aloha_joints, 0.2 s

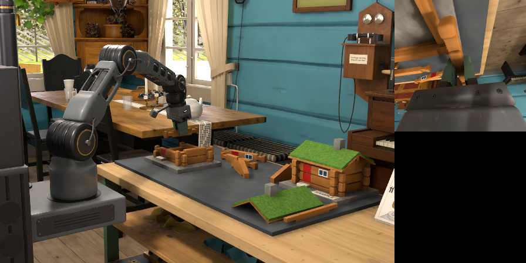R joints -24 38 76 -5 57 26, 591 219 109, 18 0 -98, 0 100 0, 17. Torso joints 447. Base. Camera -503 -1430 487, 57 80 -19, 82 -58 0
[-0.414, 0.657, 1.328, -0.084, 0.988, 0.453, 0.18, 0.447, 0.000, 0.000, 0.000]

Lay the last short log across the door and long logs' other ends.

[-0.409, 0.497, 1.576, -0.095, 0.909, 0.468, 0.00, 0.447, 0.000, 0.000, 0.000]
